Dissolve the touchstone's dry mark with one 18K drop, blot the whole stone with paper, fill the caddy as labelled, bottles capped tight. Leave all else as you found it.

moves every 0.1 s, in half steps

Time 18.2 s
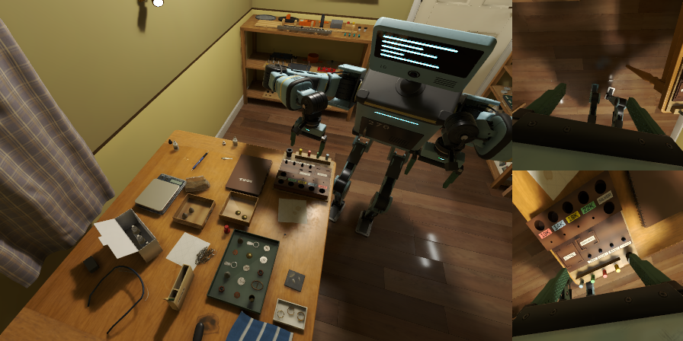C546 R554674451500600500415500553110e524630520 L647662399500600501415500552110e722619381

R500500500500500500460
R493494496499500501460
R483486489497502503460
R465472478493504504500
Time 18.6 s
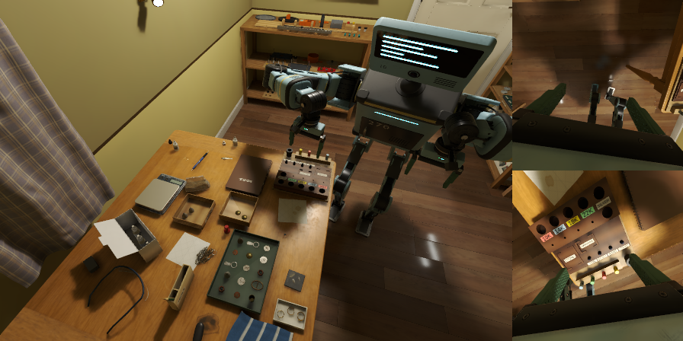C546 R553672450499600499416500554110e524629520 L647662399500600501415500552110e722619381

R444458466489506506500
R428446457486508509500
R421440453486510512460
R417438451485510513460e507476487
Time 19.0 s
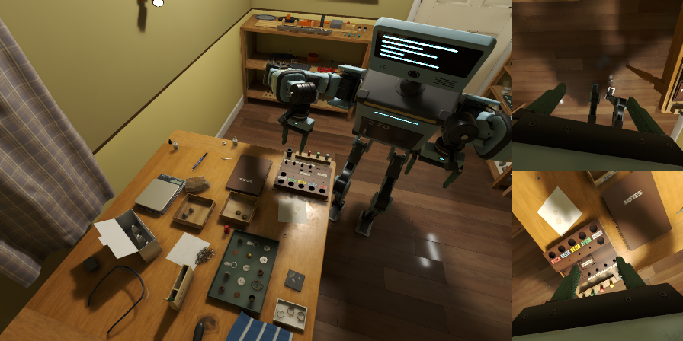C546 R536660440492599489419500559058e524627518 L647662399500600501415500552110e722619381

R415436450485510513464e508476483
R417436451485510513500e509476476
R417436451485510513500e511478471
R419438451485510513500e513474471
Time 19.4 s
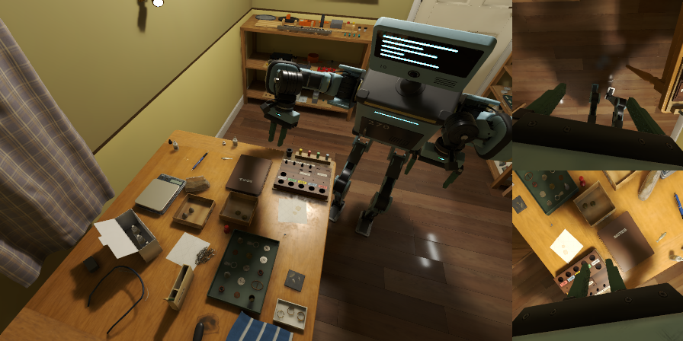C546 R518646429482596479424500565029e526622513 L647662399500600501415500552110e722619381

R425442454485508513500
R440452465489506512500
R458468477492504509500
R477484486
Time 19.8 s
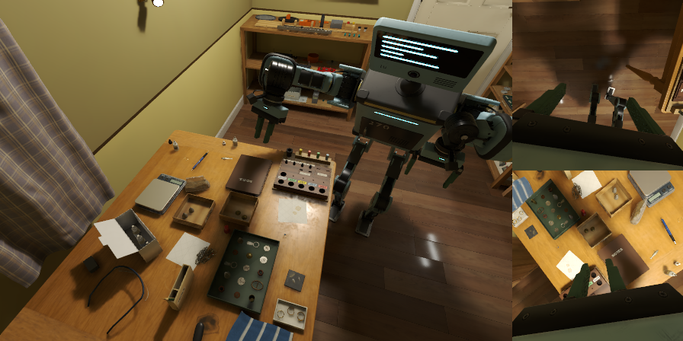C546 R506637423475593473427500568029e529618507 L647662399500600501415500552110e722619381

R491494495497502503500
hold
hold
B500500499
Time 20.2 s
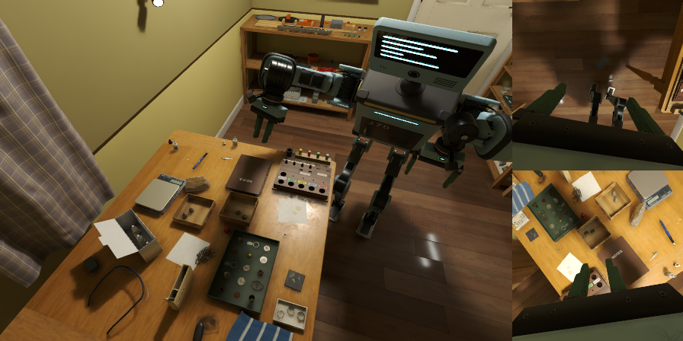C546 R506637423474593472427500569029e529617507 L647662399500600501415500552110e722619381

B503502493
B507505483
B512509471
B516513459
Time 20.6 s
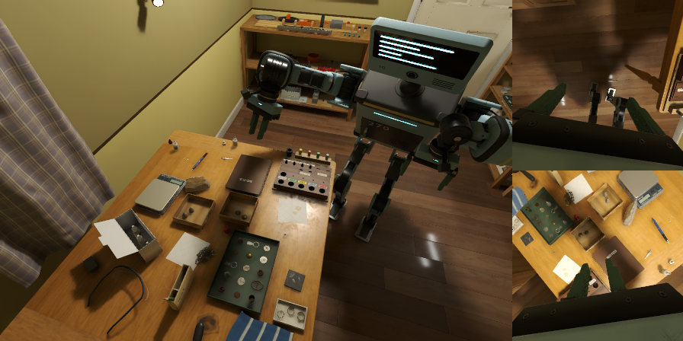C546 R502637427473593474431500572029e529617510 L642662397500600500417500556110e716619376

B520515449
B524517440
B527519434
B529521429
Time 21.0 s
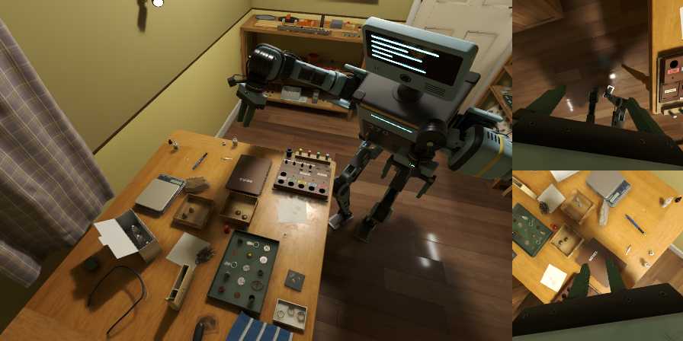C546 R489637449468593480446500584029e532617522 L620662391500600500430500572110e693619357

B531522424
B531521423
B532521422
B531521424
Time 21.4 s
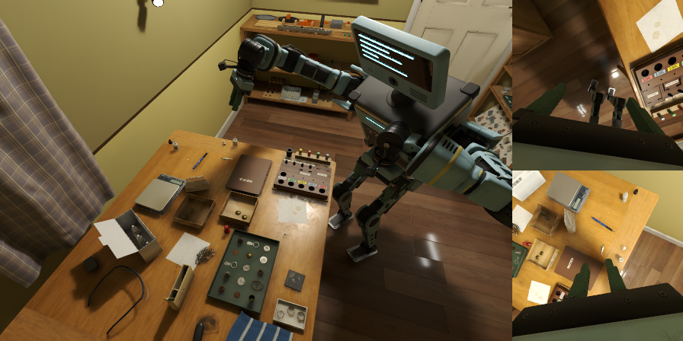C546 R479637476464593487467500595029e538617538 L593662389501600500449500586110e656619340

B529521427
B527519432
B524517440
B521515448
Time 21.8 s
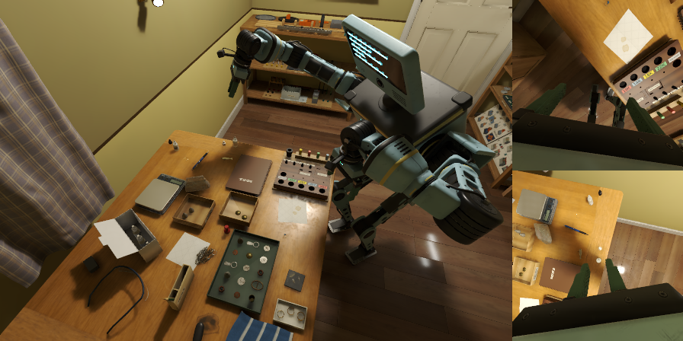C546 R476637500463593495487500599029e546617550 L571662393501600500467500594110e622619332

B517513457
B512509469
B507506480
B503503491
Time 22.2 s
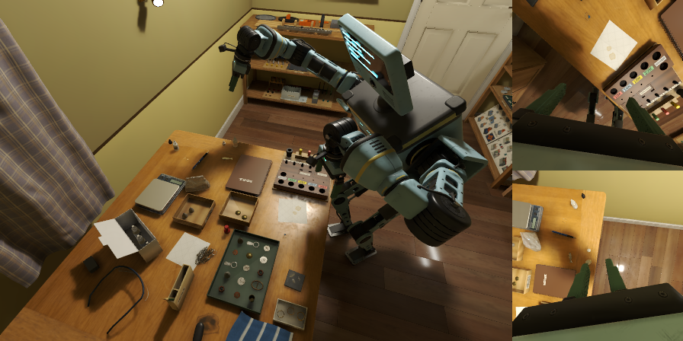C546 R476637511462593498495500600029e552617555 L562662395501600500475500597110e604619331

hold
hold
hold
hold
hold
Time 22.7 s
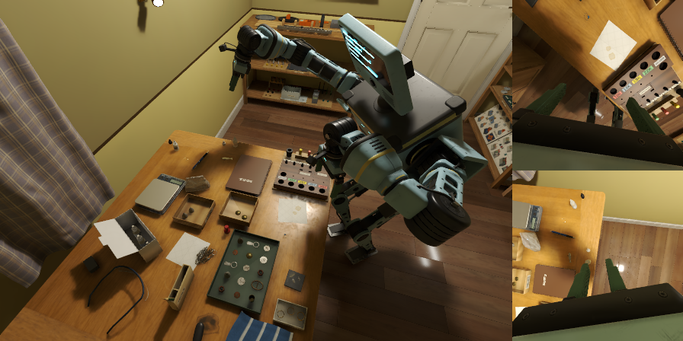C546 R477637511462593498495500600029e552617555 L562662395501600500475500597110e604619331

R498516496500500497494
R497534489500502492500
R494564478500504486500
R492588471501504482500
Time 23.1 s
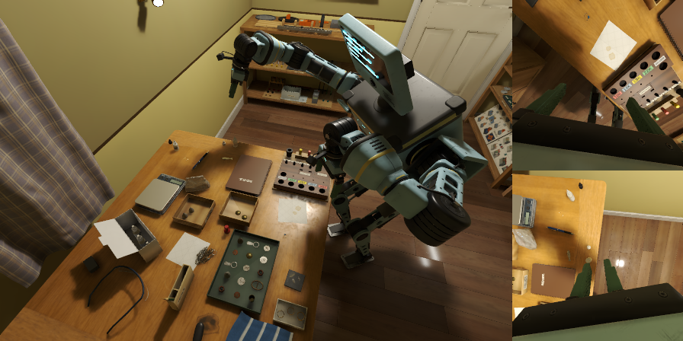C546 R476644508468595498497501600023e550620553 L562662395500600500475500597110e604619331

R491604466502504477500
R491608463501504476500e471532456
R490612461499504475500
R491608463501506476500
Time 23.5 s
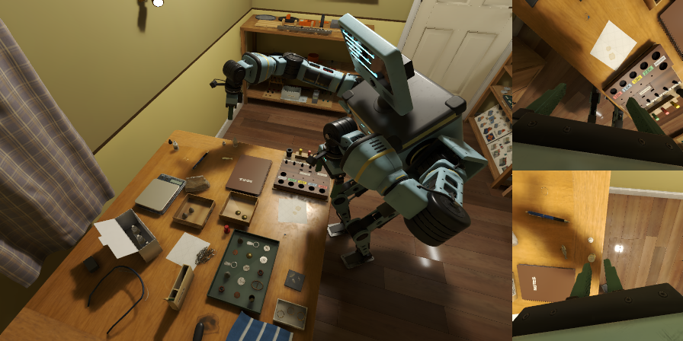C546 R474670499488599500500500600023e543628544 L562662395500600500475500597110e604619331

R492596468501504479500
R494580469500504483500
R495552479498504487500
R497528489
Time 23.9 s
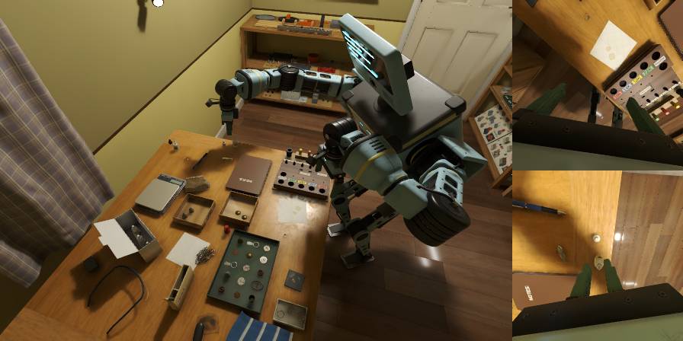C546 R472685494500600500503500600023e539636532 L562662395501600500475500597110e604619331

R498510496500500497500
hold
R500500500
hold
R501500501
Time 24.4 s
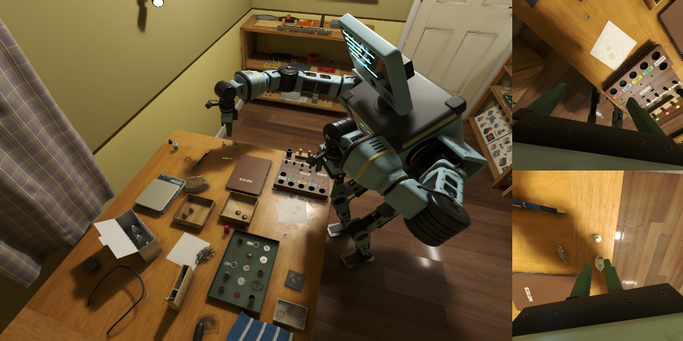C546 R472686494500600500503500600023e538637531 L562662395501600500475500597110e604619331

R508504500
R517510500
R524516501e508502532
R524522501e508500529
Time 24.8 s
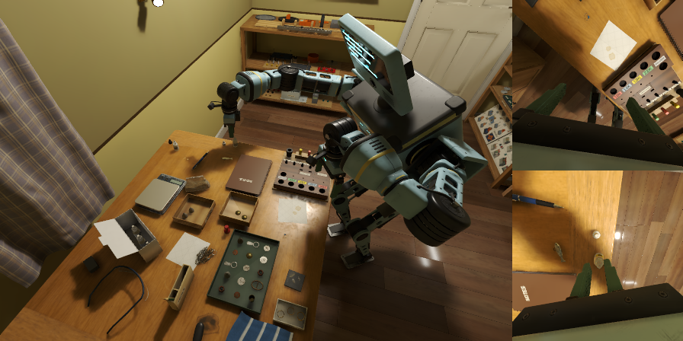C546 R475688494500600500503500600023e539638535 L562662395501600500475500597110e604619331

R517526500
R507528498
R501528499500500500500
R500518500
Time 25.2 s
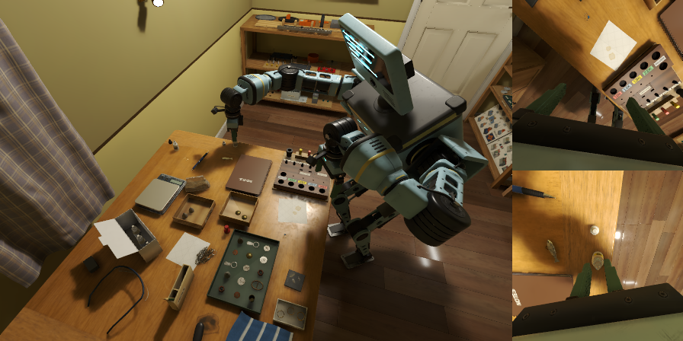C546 R478694493500600500503500600023e540640538 L562662395501600500475500597110e604619331

R500508500
hold
hold
R500500500500500500484 L492500503499506510460
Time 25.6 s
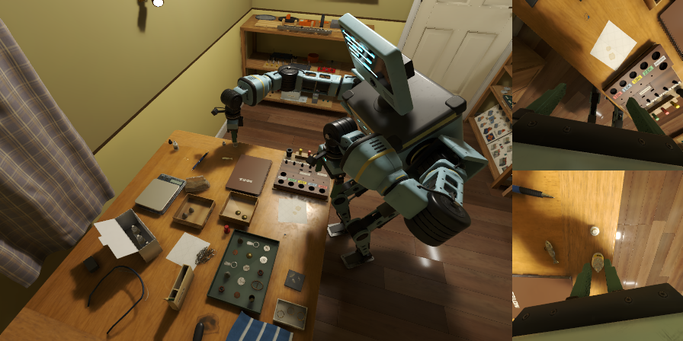C546 R478695494500600500503500600023e540640538 L562662395500600500475500597110e604619331

L480502509498512520460
L468504516495522537460
L455504524496530551460
R501498501 L446502528496534560460
